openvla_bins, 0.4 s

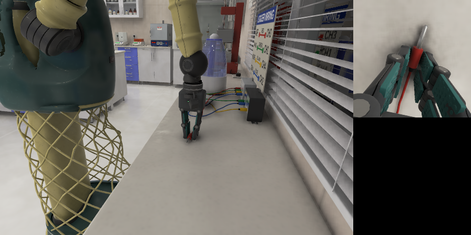R 51 49 745, -1 93 37, -96 -11 27, 18. Base. Camera 1243, 1 -93 -38

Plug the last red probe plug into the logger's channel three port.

129 123 126 128 128 128 1 128 128 128
